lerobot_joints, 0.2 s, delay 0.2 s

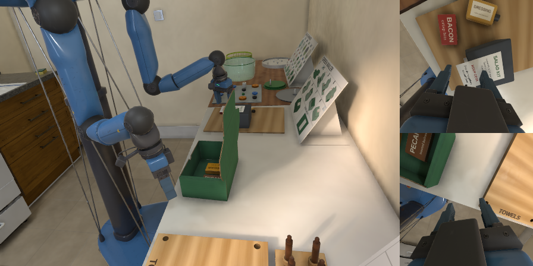R joints 23 -5 120 5 -106 -64, 400 -332 922, 18 2 -98, 66 -74 10, 60. L joints 17 -5 118 -6 -107 47, 392 339 913, 7 13 -99, 92 -40 1, 69. Torso joints 742. Base. Camera 753 -875 1426, -35 81 -47, 94 33 -11
{"right_j1.pos": 23.4, "right_j2.pos": -5.4, "right_j3.pos": 120.3, "right_j4.pos": 5.3, "right_j5.pos": -105.9, "right_j6.pos": -63.5, "right_grip.pos": 64, "left_j1.pos": 17.5, "left_j2.pos": -5.0, "left_j3.pos": 118.4, "left_j4.pos": -6.3, "left_j5.pos": -107.3, "left_j6.pos": 46.8, "left_grip.pos": 73, "t1.pos": 742.4, "forward.pos": 0.0, "left.pos": 0.0, "turn_left.pos": 0.0}

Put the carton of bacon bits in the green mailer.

{"right_j1.pos": 23.4, "right_j2.pos": -5.4, "right_j3.pos": 120.3, "right_j4.pos": 5.3, "right_j5.pos": -105.9, "right_j6.pos": -63.6, "right_grip.pos": 64, "left_j1.pos": 33.3, "left_j2.pos": -3.4, "left_j3.pos": 116.2, "left_j4.pos": -6.5, "left_j5.pos": -106.1, "left_j6.pos": 42.3, "left_grip.pos": 73, "t1.pos": 742.4, "forward.pos": 0.0, "left.pos": 0.1, "turn_left.pos": 0.0}
